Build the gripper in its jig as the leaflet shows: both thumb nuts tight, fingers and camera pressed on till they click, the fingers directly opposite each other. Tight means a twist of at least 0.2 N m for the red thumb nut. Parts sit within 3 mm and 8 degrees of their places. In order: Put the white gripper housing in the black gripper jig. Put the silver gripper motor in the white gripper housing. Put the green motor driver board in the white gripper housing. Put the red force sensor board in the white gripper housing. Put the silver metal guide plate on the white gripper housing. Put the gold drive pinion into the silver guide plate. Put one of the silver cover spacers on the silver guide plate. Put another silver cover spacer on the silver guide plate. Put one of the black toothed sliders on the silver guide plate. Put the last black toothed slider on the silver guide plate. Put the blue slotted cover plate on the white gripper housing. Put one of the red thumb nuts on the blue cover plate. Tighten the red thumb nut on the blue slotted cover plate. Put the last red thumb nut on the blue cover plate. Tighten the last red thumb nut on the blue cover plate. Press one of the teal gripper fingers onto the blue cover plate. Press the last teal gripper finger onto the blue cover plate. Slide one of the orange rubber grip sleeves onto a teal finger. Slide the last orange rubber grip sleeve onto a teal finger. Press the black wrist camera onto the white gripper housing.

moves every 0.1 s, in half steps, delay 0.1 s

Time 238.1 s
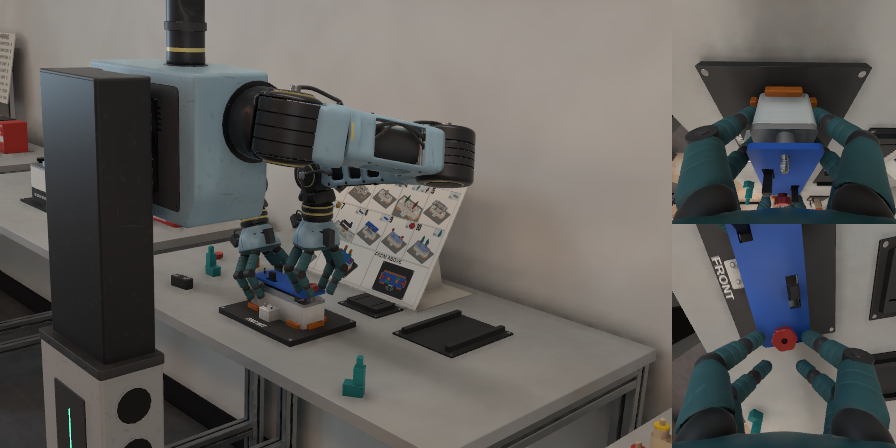C514 R496630626501600500584500554035t518474631i519526631m481522630r481478630e547558572 L472642654524594475573500568052t518534631i519466631m481466631r481534631e394559693

R500498496t500499500i500501500m500504501r500496501 Lt500485497i500524494m500524494r500478495
R500484496 Lt500495499i500508499m500508499r500492499
R502464496 L500498498t500501500i500499500m500499500r500501500
R504438494 L500496498t500503500i500497500m500497500r500503500
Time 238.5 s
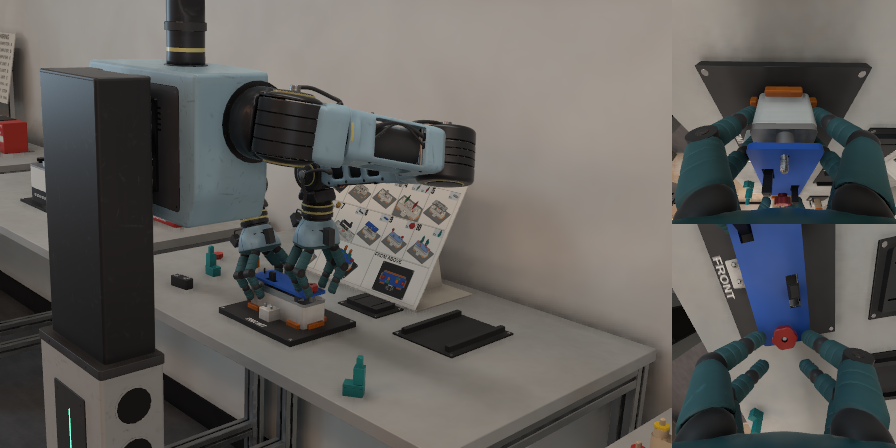C514 R496628625500600500584500554036t518474631i519526631m481526631r481474631e547557571 L472642654524594475573500568054t518535631i519465631m481465631r481535631e394559693

R513424485500502500500 L500492498t500505500i500496500m500496500r500505500
R541434455500508500500 L500478496t500513500i500488500m500488500r500513500
R574456423500514500500 L500462496t500510500i500488500m500488500r500511500
R602482397500518500500 L500444496i500492500m500492500r500508500
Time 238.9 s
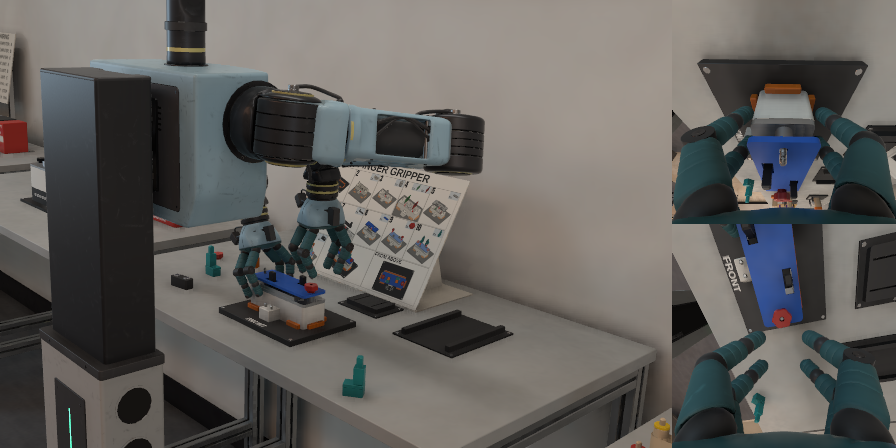C514 R502618621501600501586499552036t518473631i519527631m481527631r481474631e551551564 L472639654524594475573500569074t518546631i519456631m481455631r481544631e393558693

R613496382500520502500 L500432496t501501500
R618506376498520502500 L498422498r500501500
R618508376498520500500 L496416506500504500500
R618510376498520500500 L479428543504524504500
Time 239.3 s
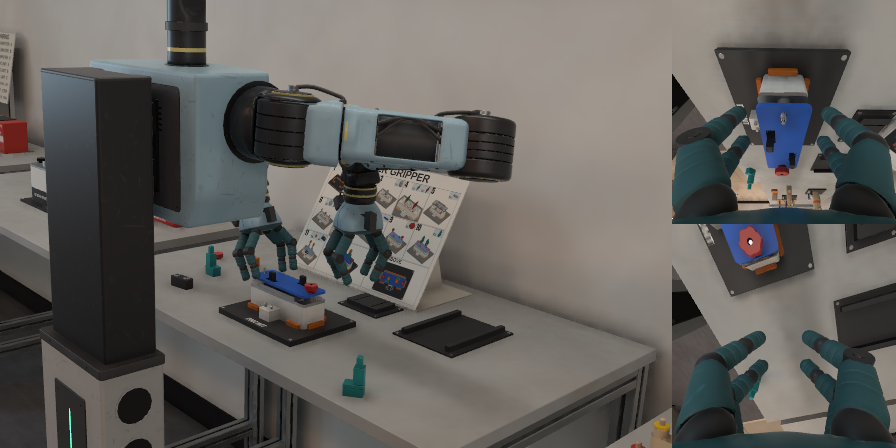C514 R520617604499600501590500543036t518473631i519527631m481527631r481474631e556549537 L472628654524594476573499569078t519547631i519453631m481453631r481547631e390554692

R615510378498520498500 L460444585508548507500
R615510378498522500500 L443468622511570509500
R617510378498522500500 L431488643513582509500m500501500
R617510378498522500500 L426504653516588507500
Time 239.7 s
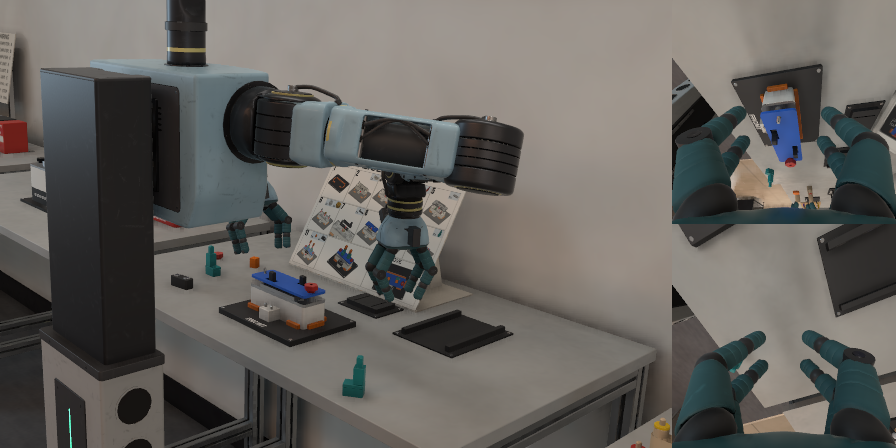C514 R538619586499600501595500532036t518473631i519527631m481527631r481474631e550548511 L464621669513596475590499544078t519547631i519453631m481453631r481547631e383550691

R618510376498520498500 L424514657518590505500
R618510376498520498500 L424524657518590503500
R618510374498520498500 L424534655518588501500e490494497
R618510376498520500500 L424544655518588499500
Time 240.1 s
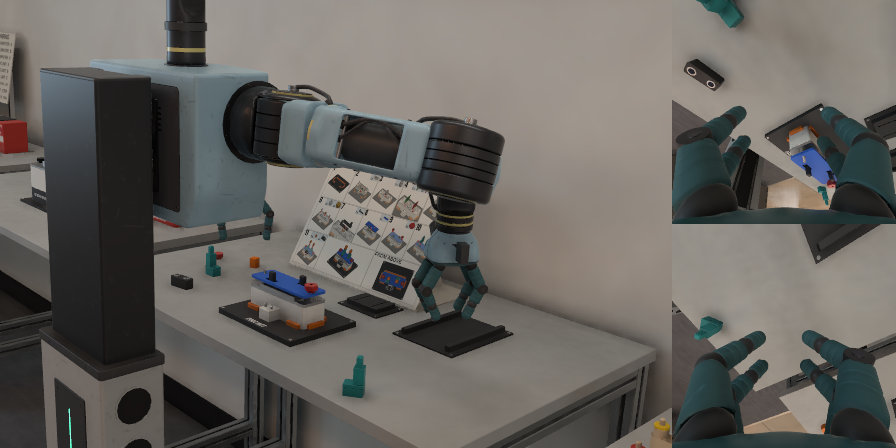C514 R554620570499600501597501523036t518473631i519527631m481527631r481474631e542547498 L454623690502598479600499504078t519547631i519453631m481453631r481547631e380549690

R620508377498520498500 L424552653520586498500
R617508378498520498500 L425560651520586496500
R611508382498520498500 L423566649518584495500
R594508399498518498500 L425570645519582493500
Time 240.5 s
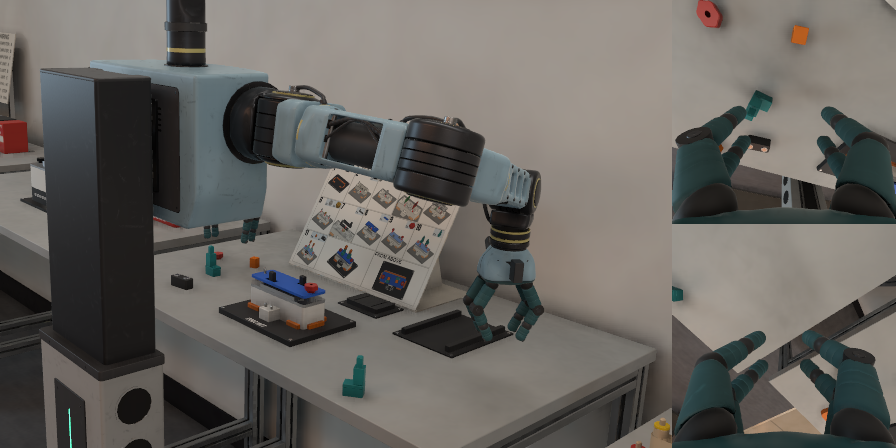C514 R573621552499600501599501513036t518473631i519527631m481527631r481474631e534546490 L443630713497599489591498459078t519547631i519453631m481453631r481547631e379549689

R572506421498514500500 L427570639517578491500
R546504449 L437562620515568491500
L449550596513554493500
L465532562508534495500
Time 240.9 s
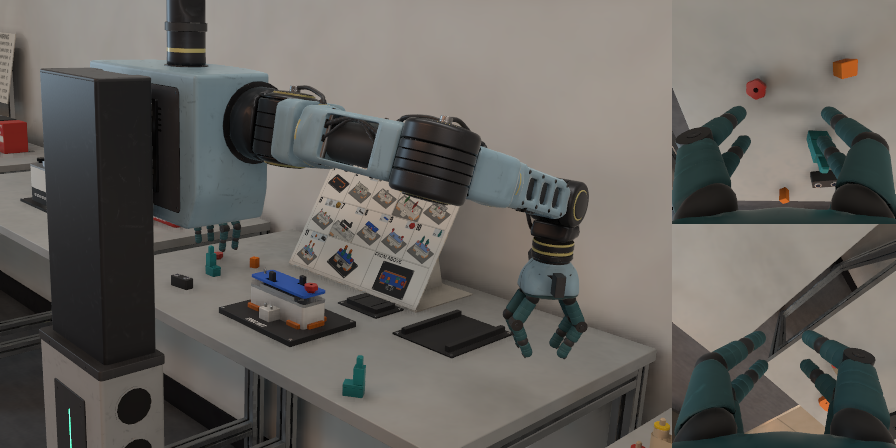C514 R585621540499600501600501506036t518473631i519527631m481527631r481474631e533545488 L431641736499600497566499425078t519547631i519453631m481453631r481547631e382553690

R502502494
L491508513504508498500
hold
hold
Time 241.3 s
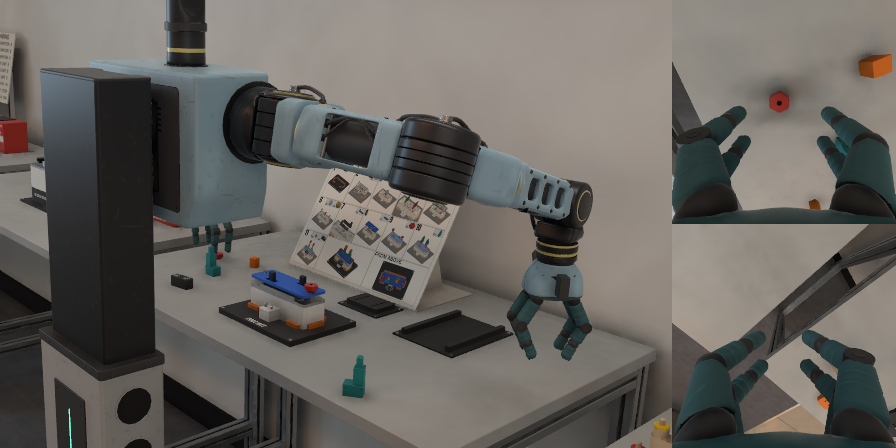C514 R585621540499600500600501506036t518473631i519527631m481527631r481474631e533545488 L429643740500600500559500420078t519547631i519453631m481453631r481547631e383553690

L498502500
R498502500
hold
R498502500
R498504502 L496502500
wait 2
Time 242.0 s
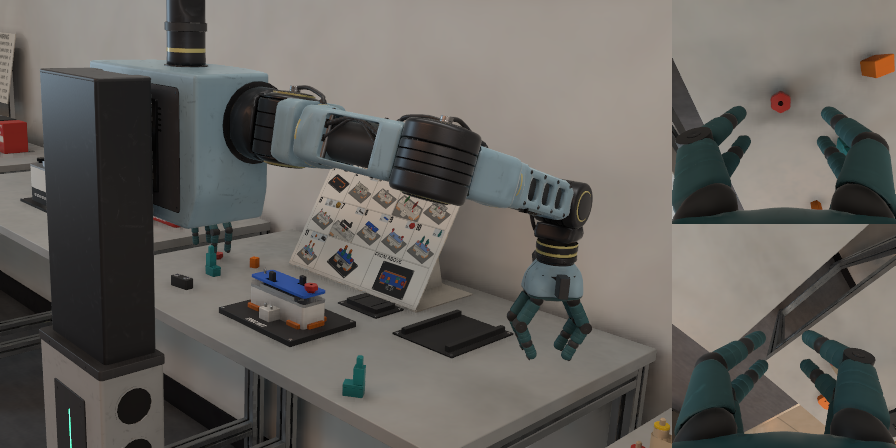C514 R585622540499600500600501506036t518473631i519527631m481527631r481474631e533545489 L429643740500600500559500419078t519547631i519453631m481453631r481547631e383553690

hold
hold
R498500498 L500518504t500489500i500512500m500512500r500489500
L499536508
L500544506t500489500i500512500m500512500r500489500
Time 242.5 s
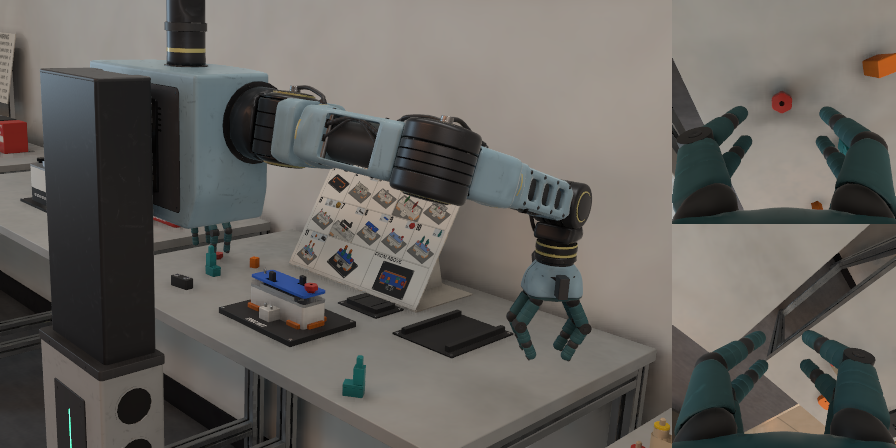C514 R585622540499600500600501506036t518473631i519527631m481527631r481474631e533545489 L429645741500600500559500419063t519539631i519460631m481460631r481541632e384554690

L498542504t500495500i500510500m500505500r500490500
Lt500495500i500505500m500505500r500495500
Lt500496500i500504500m500504500r500495500
Lt500493498i500509498m500511498r500491498
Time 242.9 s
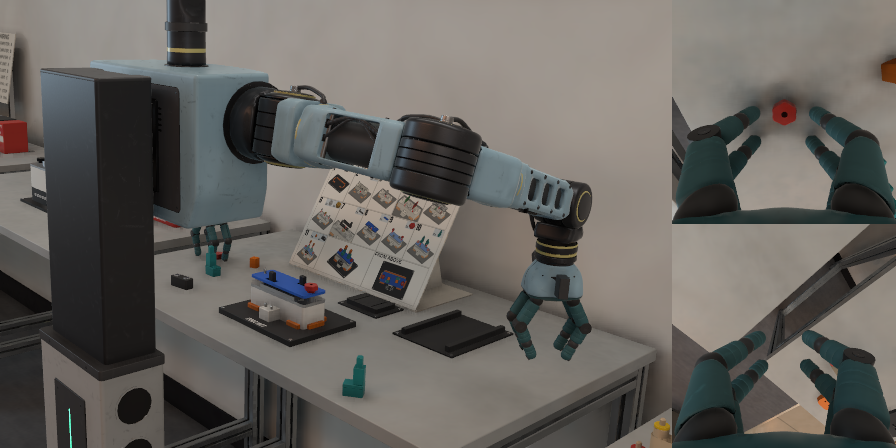C514 R585622540499600500600501506036t518473631i519527631m481527631r481474631e533545489 L429650741500600500559500419048t519532631i519468631m481467631r481533632e386556691

Lt500498500i500502500m500502500r500498500
hold
hold
L500504500t500494500i500506500m500506500r500494500
Lt500488500i500512500m500512500r500487500
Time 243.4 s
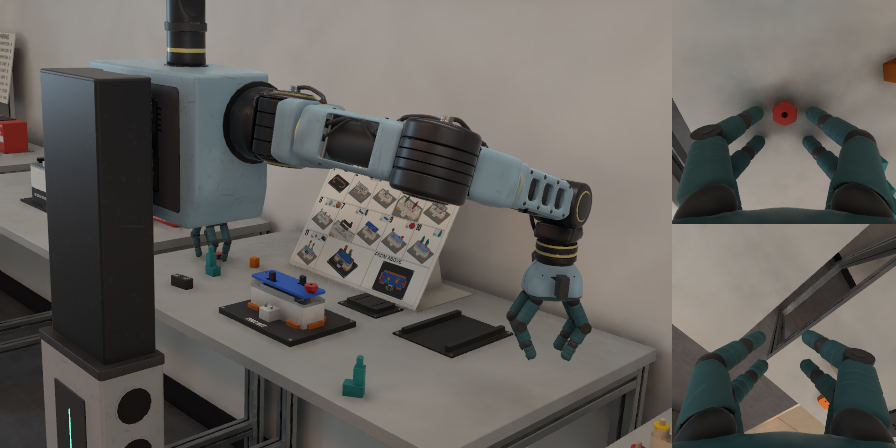C514 R585622540499600500600501506036t518473631i519527631m481527631r481474631e533545489 L429650741500600500559500419043t519530631i519471631m481470631r481530631e386557691

Lt500488500i500512500m500512500
Lt500497500i500502500m500503500r500498500
Lt500487495i500520492m500520493r500480492
L498500498t500478489i500533482m500532483r500467482
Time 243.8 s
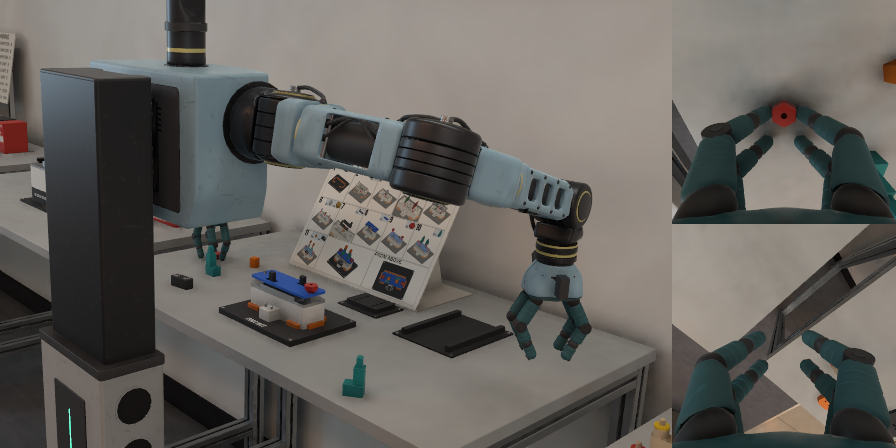C514 R585622540499600500600501506036t518473631i519527631m481527631r481474631e533545489 L429650741500600500559500419024t519520631i519479631m481480631r481520631e386557691

L500486498t500473487i500539477m500537478r500462477
L500464496t500476488i500537478m500523485r500476485
L509438483t500476489i500537479m500521487r500479487
L521420463500498498500t500478490i500535480m500520488r500481488
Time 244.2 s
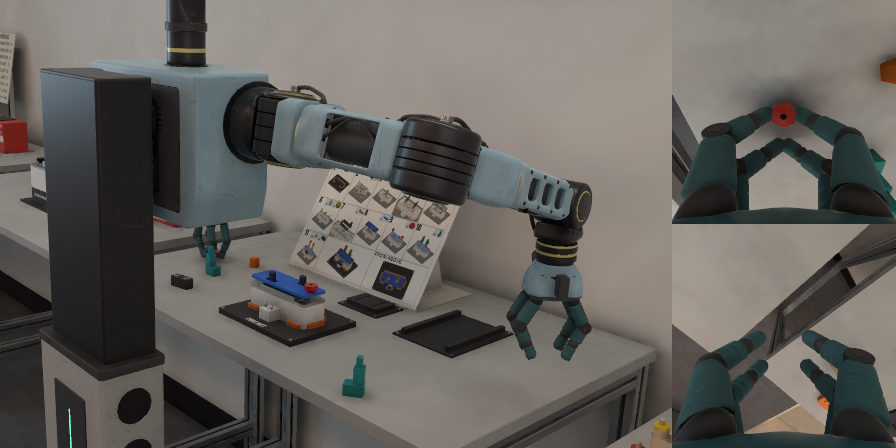C514 R585622540499600500600501506036t518473631i519527631m481527631r481474631e533545489 L429649741500600500559500419019t519517630i519482630m481495626r481504625e385556691

L543424429500494500500i500534482m500519489r500481489
L562436398500490500500t500479491m500518489r500482489
L578450373498488500500i500533483m500518490r500483490
L584456364498486500500t500480492i500532483m500517490
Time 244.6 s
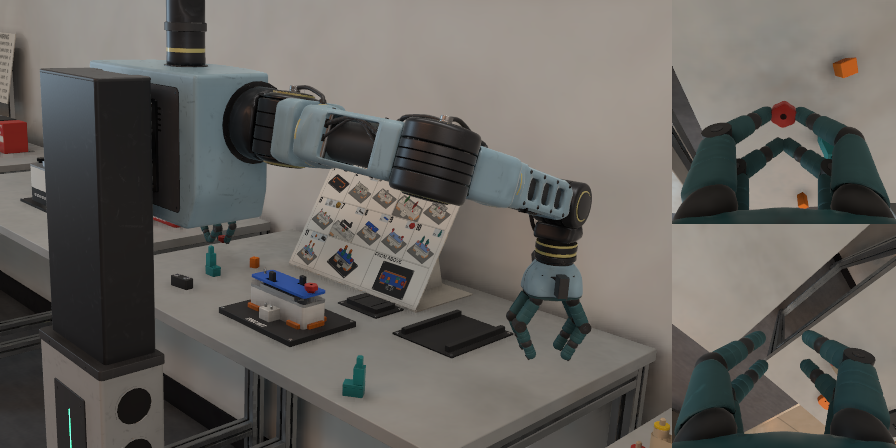C514 R585621540499600500600501506036t518473631i519527631m481527631r481474631e533545489 L436636731500600501562501421019t519517630i519482630m481494626r481505626e379551689

L587460358498486500500t500481492i500532484m500516491r500484491
L587462358498486500500i500531484
L589462356498486500500t500482493i500530485m500515492r500485492e539494517
L587462358498486500500r500486492
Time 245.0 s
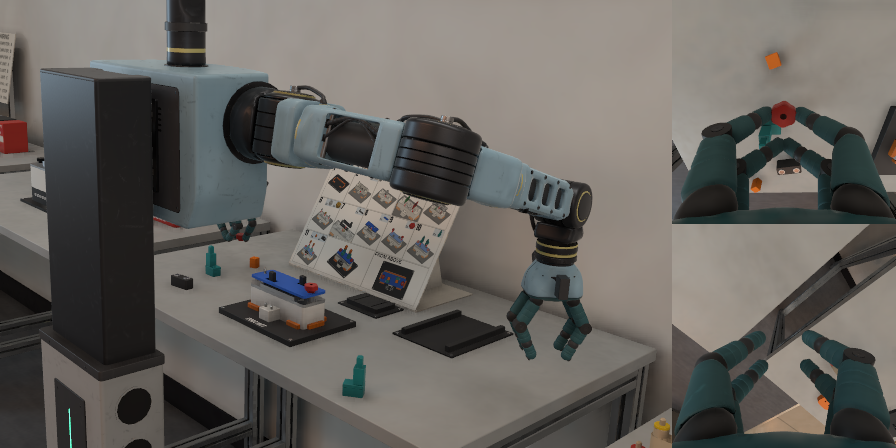C514 R585622540499600500600501506036t518473631i519527631m481527631r481474631e533545489 L450630710500600501567500426019t519517630i519482631m481494626r481505626e381551690

L587462360498488500500
L580464364498488500500t500483493i500529486m500514492r500487492
L569470383498490500500m500513493r500487493
L553476410498492500500i500528487
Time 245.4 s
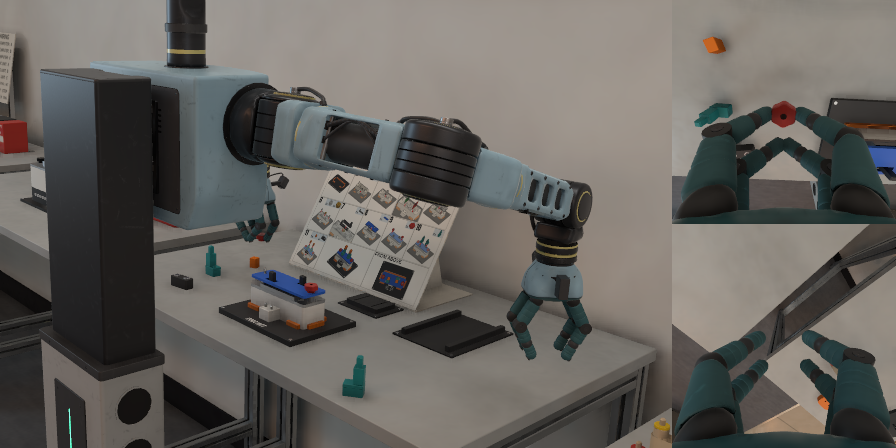C514 R585622540499600500600501506036t518473631i519527631m481527631r481474631e533546489 L464624689500600501572501431019t519517630i519482631m481494626r481505626e391551693

L532486444t500483494
hold
hold
Lt500484494i500527488m500512494r500488494
